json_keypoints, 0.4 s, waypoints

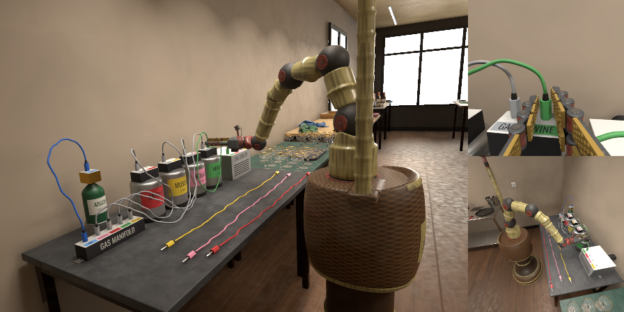R 812 -254 996, 99 17 0, 17 -99 0, 23. Base. Camera -141 1105 1265, 50 -84 -21, -87 -50 -6
{"arm": {"points": [694.0, -273.9, 996.2, 808.6, -232.5, 995.9, 815.9, -274.9, 996.1]}, "base": [0.0, 0.0, 0.000]}

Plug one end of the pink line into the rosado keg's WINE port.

{"arm": {"points": [661.0, -276.3, 1002.1, 776.9, -238.6, 999.0, 782.7, -281.9, 997.9]}, "base": [-0.1, 0.0, 0.000]}
